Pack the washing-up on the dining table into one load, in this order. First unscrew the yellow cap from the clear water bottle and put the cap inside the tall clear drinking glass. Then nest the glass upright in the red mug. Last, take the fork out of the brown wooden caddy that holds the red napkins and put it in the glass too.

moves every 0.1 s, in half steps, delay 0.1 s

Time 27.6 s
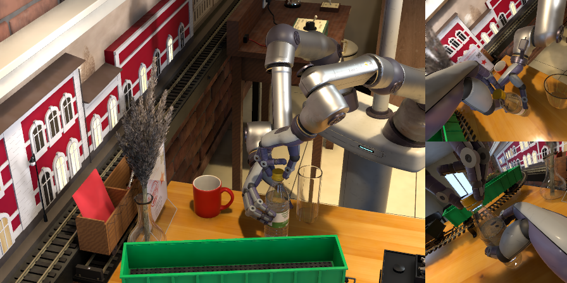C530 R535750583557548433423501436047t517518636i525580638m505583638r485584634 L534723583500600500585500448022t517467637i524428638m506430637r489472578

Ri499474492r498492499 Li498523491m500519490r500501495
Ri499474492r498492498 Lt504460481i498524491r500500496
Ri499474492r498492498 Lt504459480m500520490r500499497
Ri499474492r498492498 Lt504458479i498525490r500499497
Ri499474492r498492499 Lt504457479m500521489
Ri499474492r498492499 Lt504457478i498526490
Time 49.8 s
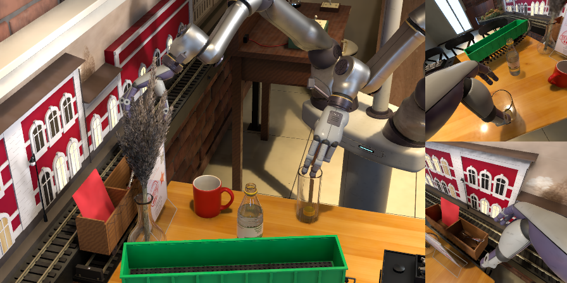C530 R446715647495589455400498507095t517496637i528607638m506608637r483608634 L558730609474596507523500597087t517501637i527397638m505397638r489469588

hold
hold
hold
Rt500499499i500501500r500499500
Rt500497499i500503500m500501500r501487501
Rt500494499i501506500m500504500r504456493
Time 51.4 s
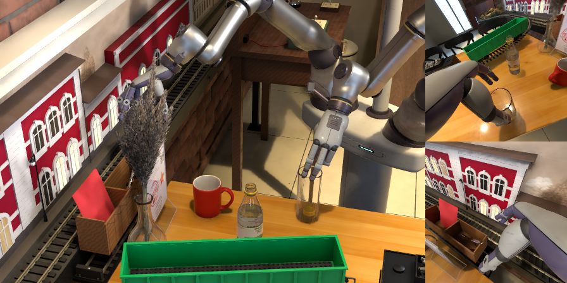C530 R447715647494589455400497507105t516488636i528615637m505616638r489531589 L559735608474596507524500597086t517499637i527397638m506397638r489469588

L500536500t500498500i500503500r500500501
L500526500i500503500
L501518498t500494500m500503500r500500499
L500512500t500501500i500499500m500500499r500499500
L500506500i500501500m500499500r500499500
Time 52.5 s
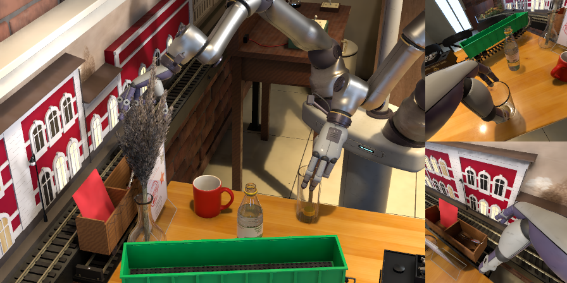C530 R447715647494589455400497507105t516488636i528615637m505616638r489531589 L559742608473596507523500597073t517493637i527403638m505405638r489469588

Li500504500m500505500
Lt500497500m500505500
Lt500496500i500504500m500505500
Li500504500m500505500
Lt500496500i500504500m500505500
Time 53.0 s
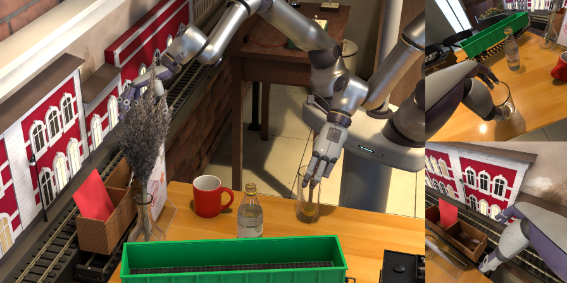C530 R447715647494589455400497507105t516488636i528615637m506616638r489531589 L559742608473596507523500597062t517488637i526408638m506412638r489469588

Lt499496500i500504500m500500499
Lt500501500i500505500m500499500
Li500505500
Lt500495499i500502499m500504499r500500499
Lt500485498i500505499m500508498r500501495
Lt501477497i499509499m500511498
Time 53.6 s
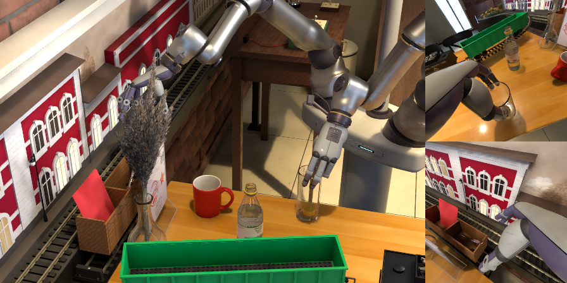C530 R447715647494589455400497507105t516488636i528615637m506616638r489531589 L559742608473596507523500597059t517487637i526412638m505413638r489469588

Li499510499m500511498r500501495
Lt501478497i499512499m500513498r500501495
Lm500513497r500501495
L500500500r500501495
Lm500512497r500501495
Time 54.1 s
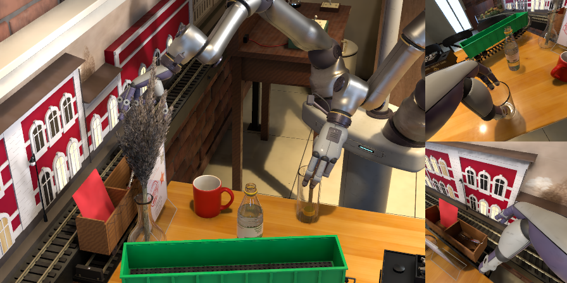C530 R447715647494589455400497507105t516488636i528615637m505616638r489531589 L559742608473596506523500597056t517485637i526413638m505413638r489471579

Lr500501495
L500492500r500501495
L500472500r500500495
L494446500
L482422502
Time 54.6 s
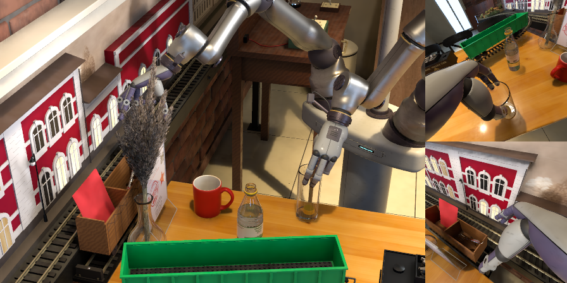C530 R447715647494589455400497507105t516488636i528615637m506616638r489531589 L559738608473596507523500597056t516485637i526413638m506413638r489472572

L471412504
L466410506
L457420507
L443438508
L427458511
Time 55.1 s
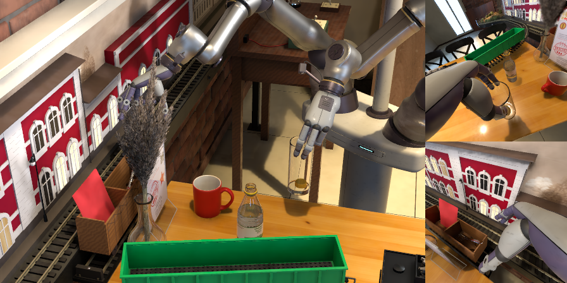C530 R447715647494589455400497507105t516488636i528615637m506616638r489531589 L549716610473596507523500597056t516485637i526413638m505414638r489472571

L417480511
L408494512
L406500511
L408500512
L406500511
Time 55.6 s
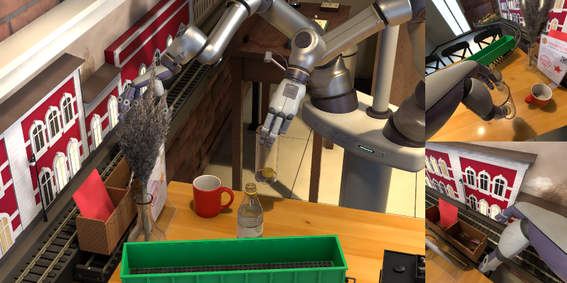C530 R447715647494589455400497507105t516488636i528615637m506616638r489531589 L525713613474596507523500597056t516485637i526413638m506414638r489472571

L406500511
L406500511
L412498511
L419498510
L433500508
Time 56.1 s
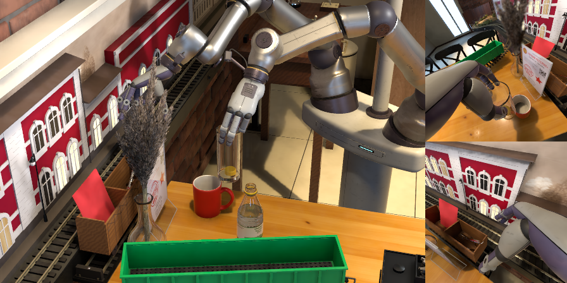C530 R446715647494589455400497507105t516488636i528615637m506616638r489531589 L500713616474596507523500597056t516485637i526413638m505414638r489472571

L451508505
L470510501t503478497
L487504501
hold
hold
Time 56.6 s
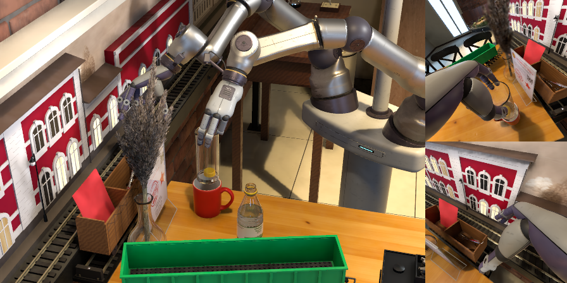C530 R447715647494589455400497507105t516488636i528615637m505616638r489531589 L490715617473596506523500597056t517486637i526413638m506414638r489472571

Rt500506501i500499500m500498500 L499510497
Rt500512501i499493501m500492500 L497522497
Rt500515501i499488501m500487500 L496532499
Rt500513500i499487500m500487500 L498536499
Rt500512500i499489500m500488500 L500552500
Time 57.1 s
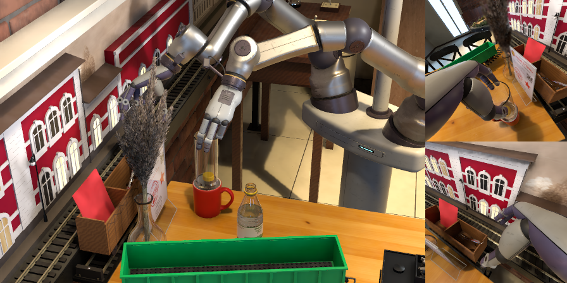C530 R447715647494589455400497507088t517501637i527606638m505606638r489531589 L490721617473596506523500597056t518486637i526413638m506414638r489472571

Rt500513500i499490500m500488500 L500562500
Rt500515500i499489500m500488500 L500566500t500478497
Rt500513500i499489500m500488500 L501558498
Rt500510500i499489500m500488500 L501542498
Rt500508500i499488500m500488500 L500524500
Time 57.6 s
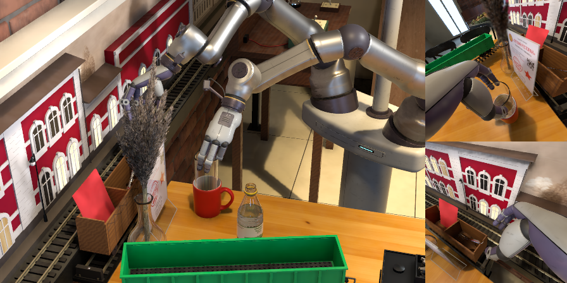C530 R446715647494589455400497507050t517521637i526589638m506587638r489531589 L490737617473596506523500597056t517486637i526413638m506414638r489472571

Rt500508500i499488500m500488500 L500512500
Rt500509500i499487500m500488500 L500510500t501483498i499508499m500509498
Rt500504499i500496499m500497499r500499499 Lt500494500i500503500m500503500
Rt502521494i499488497m500490496r500499496 Lt500501500i500499500m500499500
Rt500502500i500497500m500497500r500500499 Lt500501500i500499500m500499500
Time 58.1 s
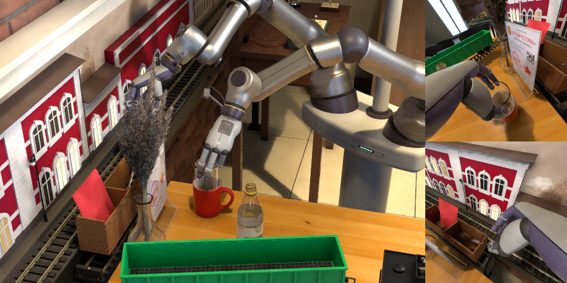C530 R447715647494589455400497507024t517532636i524573638m505573637r489531588 L490740617473596506523500597057t516487637i526413638m505413638r489472571

Rt501510498i499493499m500494499r500500499 Lt500501500i500498500m500498500
Rt502522491i499487496m500488496r500499496 Lt500502500i500498500m500498500
Rt500501500i500499500m500499500r500500501 Lt500505500i501494500m500494500r500500503
Rt499488504i500505502m500505503 Lt500508500i501491500m500491500r500499509
Rm500509504r500501504 Lt500506500i501493500r500499512
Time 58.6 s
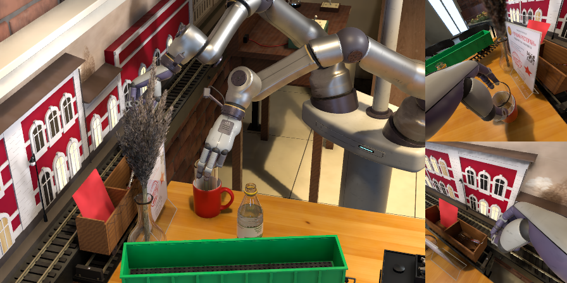C530 R447715647494589455400497507005t517544634i524565637m506565636r489530587 L490740617473596506523500597070t516492637i526406638m505406638r489472574

Lt500503500r500498512
Lr500498508
Rt500499500i500501500 Lr500499505
Lr500499503
hold
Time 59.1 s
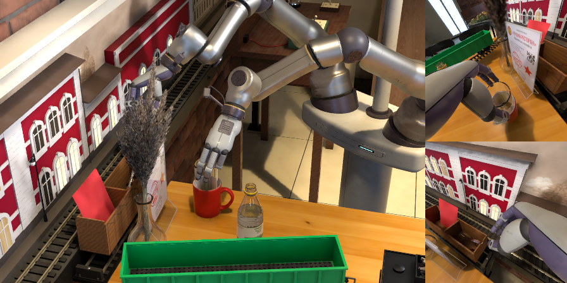C530 R447715647494589455400497507019t517534637i524569638m506570638r489531588 L490740617473596506523500597077t516495637i527403638m506402638r489469588

hold
R496504488 L502476501
R492510476 L504450500
R490516464 L518432492
R489518457 L535430486
R490524453 L559442474
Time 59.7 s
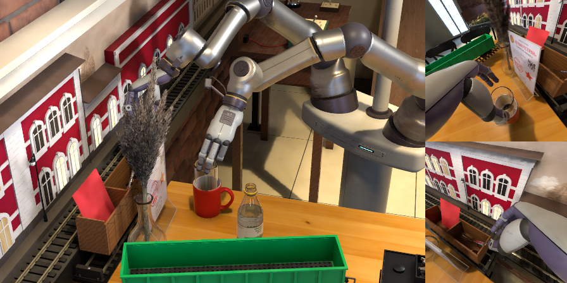C530 R444718640495589455400498507019t517534637i524570638m506570638r489531588 L494727615473596506523500597077t516495637i527402638m505402638r489469588

R489528457 L578466464
R490530464 L589474459
R492532476 L591474460
R494528487 L589476459
R497520490 L589476459
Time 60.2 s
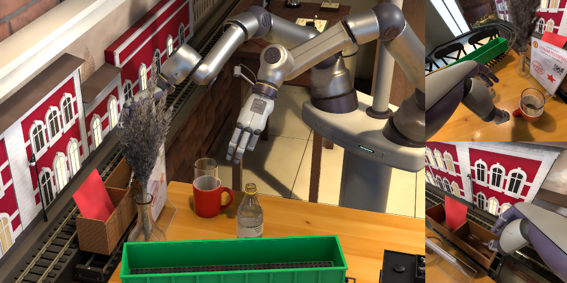C530 R442726632495589455400498507019t517534637i524570638m506570638r489531588 L517718604473596506523501597077t516495637i527402638m505402638r489469588

R498510495 L591474460
L588474461
R500500500 L580478464
L568482468
L554484476
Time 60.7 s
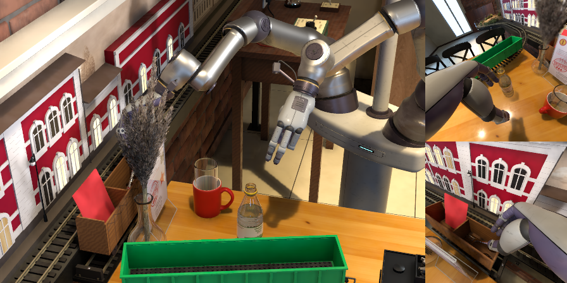C530 R442728631494589455400497507019t517534637i524570638m505570638r489531588 L538713595473596506523500597077t516495637i527402638m505402638r489469588

L539488483
L519494490
L505500498
hold
hold
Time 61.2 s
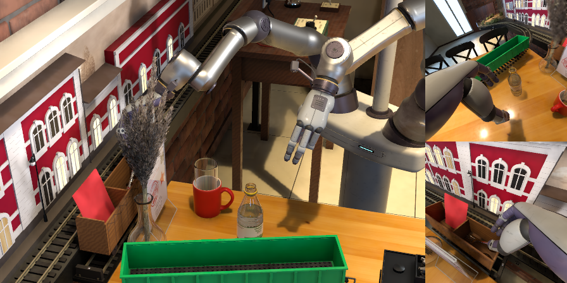C530 R442728631494589455400497507019t517534637i524570638m505570638r489531588 L545710592473596506523500597077t516495637i527402638m505402638r489469588

R498510499
R499520497502500501500
R499528497
R499532497503500499500
R498532499
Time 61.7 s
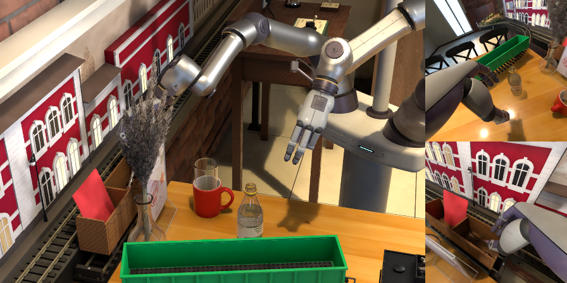C530 R442734631495590457400498507019t517534637i524570638m505570638r489531588 L544711592473596506523500597077t516495637i527402638m505402638r489469588

R500528500
R499524502
R500522500
R500516500
R500512500
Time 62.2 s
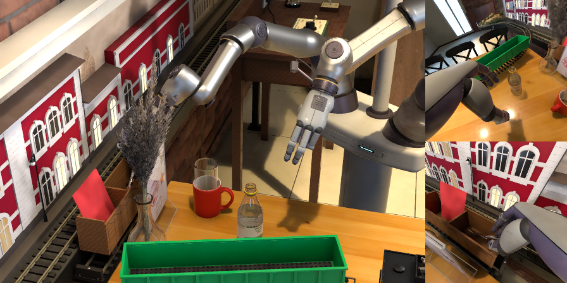C530 R442739631495590457400498507019t517534637i524570638m505569638r489531588 L544710592473596506523500597077t516495637i527402638m506402638r489469588

hold
hold
Rt499504500i500497500m500498501
Rt499506500i499494500m500496500
Rm500495500
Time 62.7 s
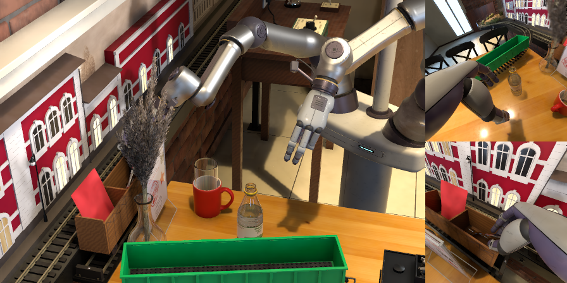C530 R442740631495590457400497507013t516537637i524567638m506567638r489531588 L544710592473596506523500597077t516495637i527402638m506402638r489469588

Rt500506500i499494500m500495500
Rt500505500i499494500m500496501
Rt500505500i500496500m500496501
Rt500500499i500500499m500495500
Rt501505498i500496498m500499499
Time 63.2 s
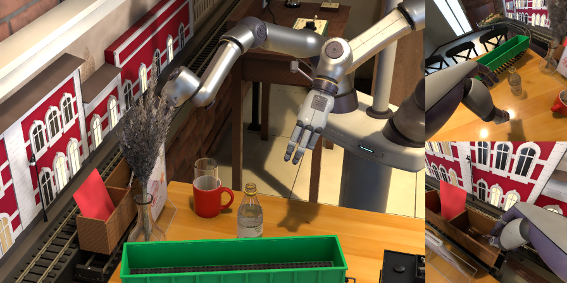C530 R442740631495590457400498507003t516541637i523563638m505559638r489531588 L544710592473596506523500597077t516495637i527402638m505402638r489469588

Rt501509497i499493498m500498498r500499497
Rt501514496i499491498m500496497r500498495
Rt501509498i499494499m500498499
Rt501509497i500495498r500499495
Rm500497498r500499495
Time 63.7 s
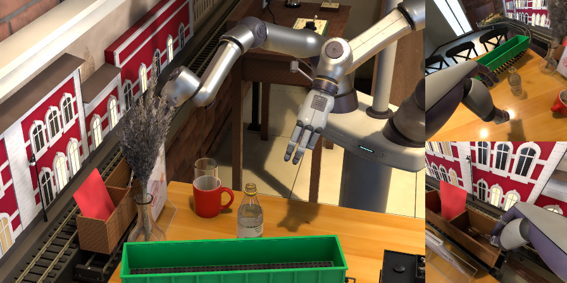C530 R442740631495590457400498507000t516543637i523559638m506559638r489529582 L544710592473596506523500597077t516495637i527402638m505402638r489469588

Rr500499495
Rr500499495
Rr500499495
Rr500499495
Rt501507498i500496499m500498499
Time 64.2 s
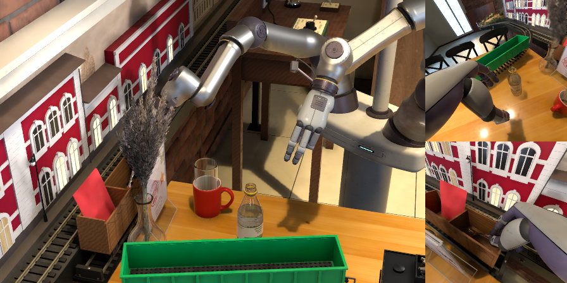C530 R442740631495590457400498507000t516543637i523559638m506559637r489527575 L544710592473596506523500597077t516495637i527402638m505402638r489469588

Rt500502500i500499500m500499500r500500501
Rt500499500i500501500m500501500r500501503
Rt500499500i500502500m500501500
Rt500498500i500502500m500502500
Rt500498500i500503500m500503500r500500501
Rt500494500i501507500m500506500r500500502
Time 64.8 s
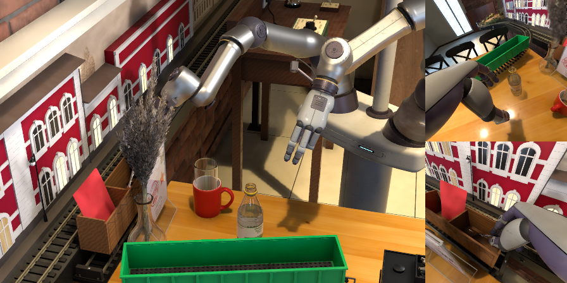C530 R442740631495590457400498507005t516540637i523562638m506563638r489528577 L544710592473596506523500597077t516495637i527402638m506402638r489469588

Rt501493500i501510500m500509500r500501506
Ri501510500m500508500r500502508
Ri500504500m500507500r500502508
Ri500499500m500505500
Rt500498500m500504501r500501503
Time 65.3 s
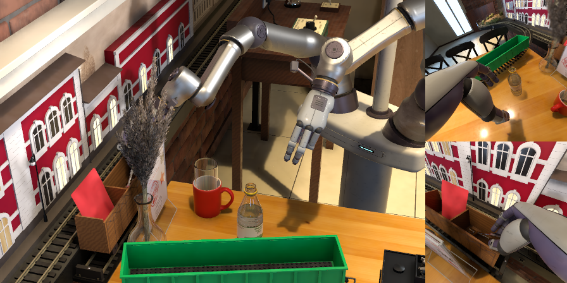C530 R442740631495590457400498507018t517536637i524570638m506570637r489530587 L544710592473596506523500597077t516495637i527402638m505402638r489469588

hold
Rt500497500
Rr500500501
Rt500496501m500503502
Rm500502501
R499502502t500501500i500498500m500501500
R499504502t501507498i500495499m500497499r500499496
Rt501513496i499493498m500495498r500498495
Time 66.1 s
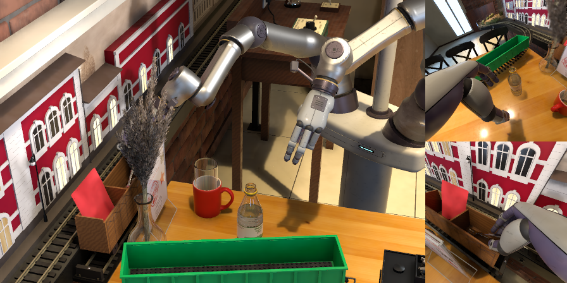C530 R441740631494590457400497507012t517539636i524566637m506568637r489530586 L544710592473596506523500597077t516495637i527402638m506402638r489469588

Rt501511497r500499495
Rr500499495
Rt500501500i500499500r500499495
Rt500499501m500500501r500499495
Rr500499495
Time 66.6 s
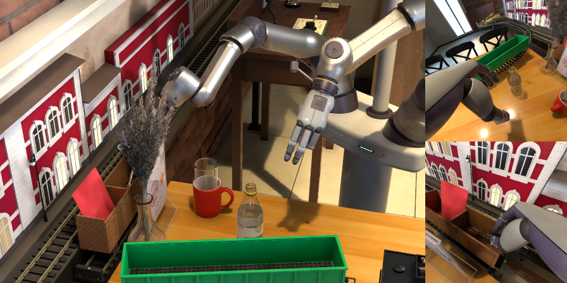C530 R441740631495590457400497507003t518544634i523563636m505565636r489528578 L544710592473596506523500597077t516495637i527402638m506402638r489469588

Rt500502500m500499501r500499495
Rt500504499i500499500m500499500r500499495
Ri500498499m500498499r500500495
R500502500t500504498
Rt500505498i500496499m500497499r500501497
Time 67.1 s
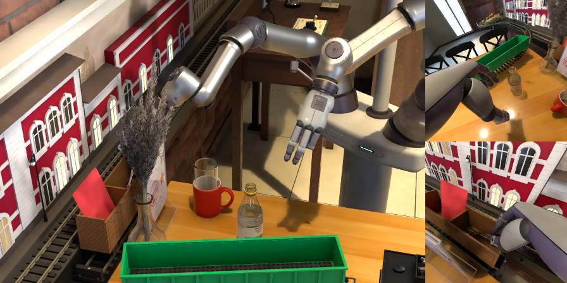C530 R441740631495590457400497507001t518546634i523562636m506564636r489528571 L544710592473596506523500597077t516495637i527402638m506402638r489469588

R500494500
R500488500
R500478500
R500474500
R500470500
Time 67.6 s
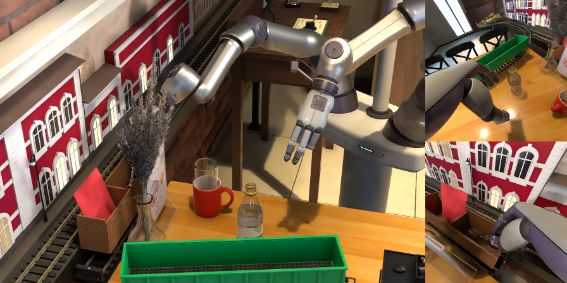C530 R442737631495590457400498507000t517546634i523561636m505563636r489528570 L544710592473596506523500597077t516495637i527402638m506402638r489469588

R500466500
R500458500t500504499
R500448500t500500501i500500501m500500501
R501440503499500502500
R502434505497500503500t500497501m500501501
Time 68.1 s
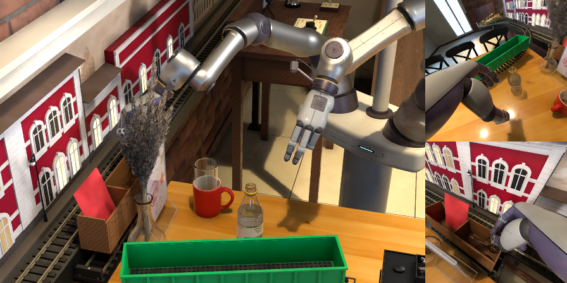C530 R442724631494590456400497507000t517547635i523561637m505563636r489528570 L544711592473596506523500597077t516495637i527402638m506402638r489469588

R502430507492502503500t500500501i500498500m500499500r500500501
R502424507488500504500t500500501i500499500m500499500
R503422508488500504500t500502500i500498500
R503424510489500502500t500501500i500499500
R503430508489500502500i500498499m500499500
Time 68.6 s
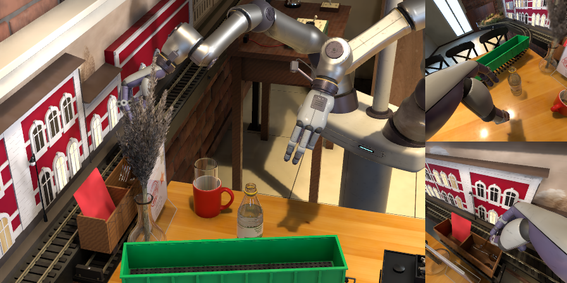C530 R442701633491584447400495508000t517546636i523560638m505562637r489528571 L544711592473596506523500597077t516495637i527402638m506402638r489469588

R502438507490500503500t500503499i500497499m500498500
R502454505493500502500t500504498
R500466504495500502500t500505498m500498499
R499482502i500497499m500498499r500500499
R500496500t500503499
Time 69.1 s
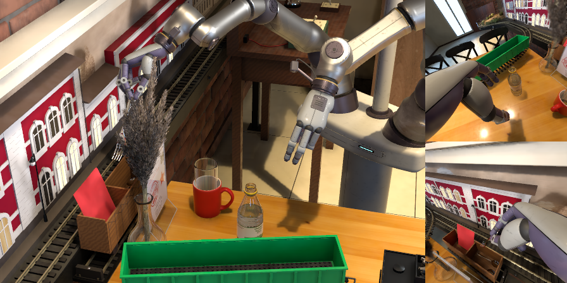C530 R442692634490581443401493508000t517547635i523559637m505560636r489528571 L544710592473596506523500597077t516495637i527402638m505402638r489469588

Rt500504499
hold
R501498503
R507496522
R513492544
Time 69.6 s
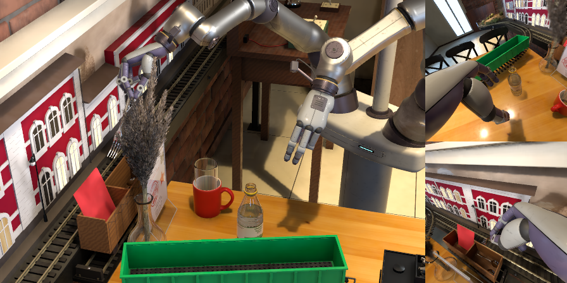C530 R443691637490582443401493509000t517548635i523558637m505560636r489528570 L544711592473596506523500597077t516495637i527402638m505402638r489469588

R530488561501498498500i500497499m500499500
R550490564506496496500
R571490543510492495500
R588494510516490493500t501505498i500497499m500498499
R598494495521488491500t501507498
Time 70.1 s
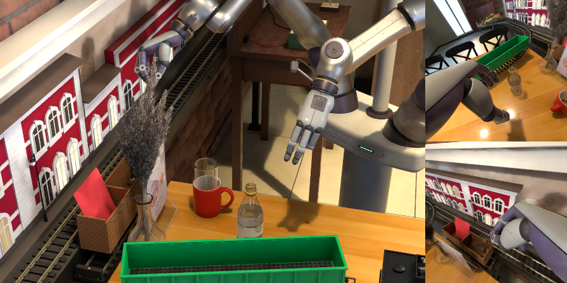C530 R462689648496586450400497502000t517549635i523557636m505559636r489528570 L544711592473596507523500597077t516495637i527402638m506402638r489469588

R597494488523486490500t501507497i500497499m500498499
R597488477523486492500i500497499m500498499
R589486464521486491500
R575484443517488489500
R559486426513490490500
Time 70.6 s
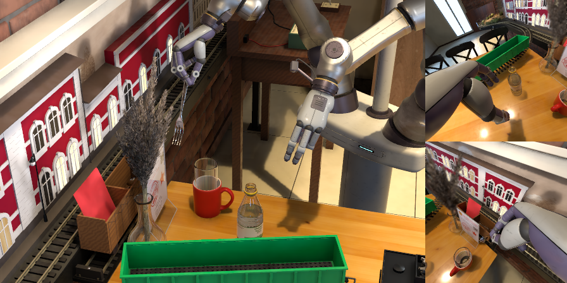C530 R485686638508594466401506491000t517551634i523557637m506558636r489528570 L544710592473596506523500597077t516495637i527402638m506402638r489469588

R549490423507492492500
R535498432502494494500
R524510449500496496500
R515518467500498496500t501501500i500497499m500500501
R508512484t501499501i500497499m500501501
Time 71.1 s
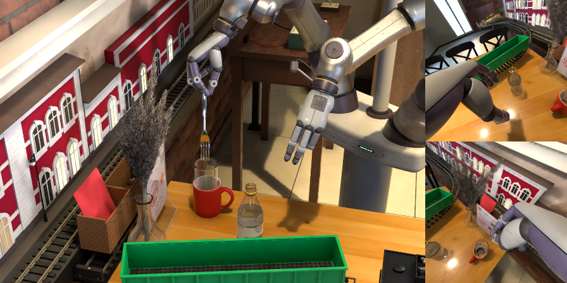C530 R493687625514594469401511487000t516551634i523558637m505558635r489528570 L544710592473596506523500597077t516495637i527402638m505402638r489469588

Rt501501500
Rt501498501i500499500m500502501
R498500499t501500500i500498499m500501500r500500501
Rt501502500i500496499m500499500
Rt501504499m500498499r500500501
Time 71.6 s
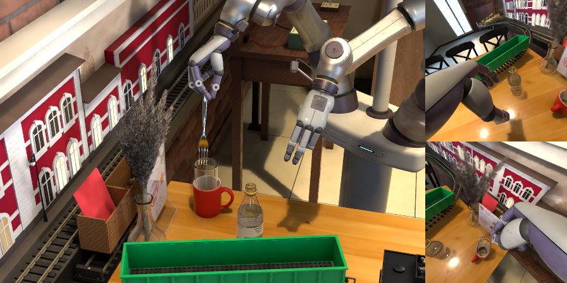C530 R493687624515594468401511487000t516549635i523559638m506559636r489528571 L544711592473596506523500597077t516495637i527402638m505402638r489469588

Rt502506498i500494498m500497499r500500499
Rt502507497i499493497m500497498r500500499
Rt502506498i499494498m500497499
Rt501498501i500498500m500501501r500499499
Rt501497501i500499500r500501501
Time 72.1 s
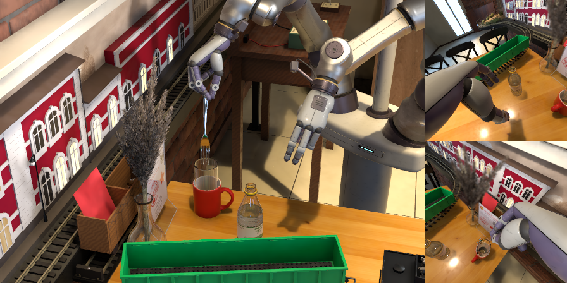C530 R493687624515594468401511487000t516549635i523560638m505559637r489528570 L544710592473596506523500597077t516495637i527402638m506402638r489469588

Rr500501504
Rt501499500i500498499r500501506
Rr500500505
Rt501501500i500497499r500500504
hold
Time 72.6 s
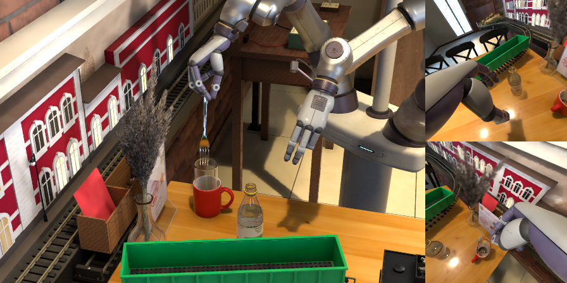C530 R493687624515594468401511487000t516547635i523559638m506559637r489528576 L544710592473596506523500597077t516495637i527402638m505402638r489469588

Rr500500502
hold
hold
hold
hold
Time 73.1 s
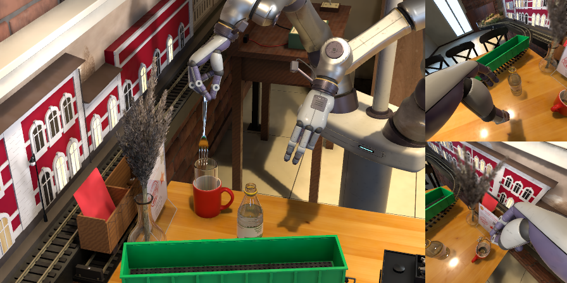C530 R493687624515594468401511487000t516547636i523559638m506559637r489528578 L544711592473596506523500597077t516495637i527402638m506402638r489469588

hold
hold
hold
hold
hold
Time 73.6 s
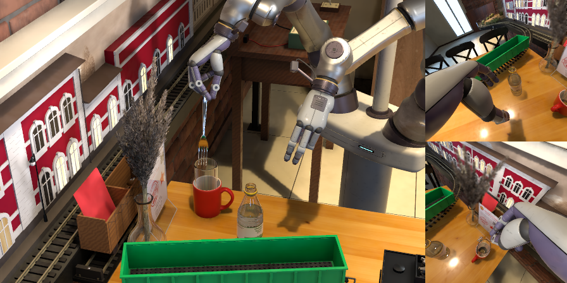C530 R493687624515594468401511487000t516547636i523559638m505559637r489528578 L544710592473596506523500597077t516495637i527402638m506402638r489469588

hold
hold
hold
hold
hold
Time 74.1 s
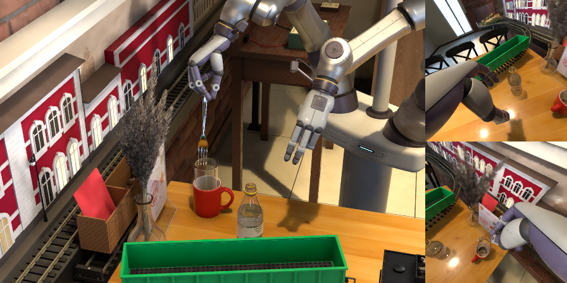C530 R493687624515594468401511487000t516547636i523559638m505559637r489528578 L544710592473596506523500597077t516495637i527402638m506402638r489469588

hold
hold
R502504507
R503506514
R502504511
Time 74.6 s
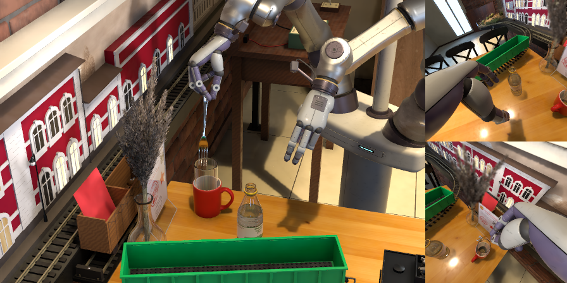C530 R493688625514594469401511487000t516547636i523559638m505559637r489528578 L544710592473596506523500597077t516495637i527402638m506402638r489469588

hold
hold
hold
hold
hold
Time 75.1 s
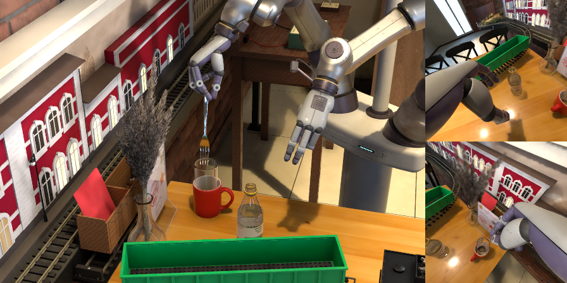C530 R493688626515594468401511487000t516547636i523559638m505559637r489528578 L544710592473596506523500597077t516495637i527402638m506402638r489469588

hold
hold
hold
hold
hold
